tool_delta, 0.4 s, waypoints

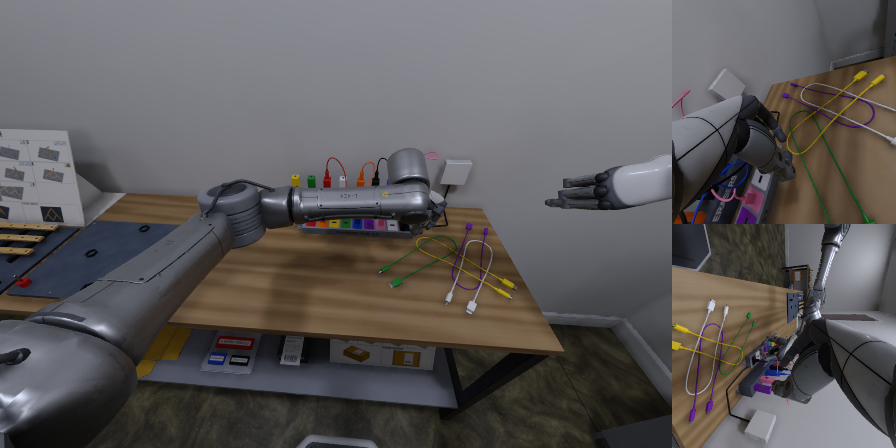R 448 294 390, -20 67 71, -96 0 -27, 13, tips 15 30 134, 16 72 135, 7 47 81, -11 43 72. L 235 460 478, -2 100 -1, -81 -2 -59, 7, tips 17 -34 123, 18 -67 124, 7 -47 80, -11 -44 71. Base. Head 4 42. Camera 556, 0 67 74, 100 0 0

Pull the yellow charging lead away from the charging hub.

R500501500500500500500t500500500i500500501m500500500r500500499 L508478559502500494500t501500500i500500500m500500500r500500500 B500500500 E500500
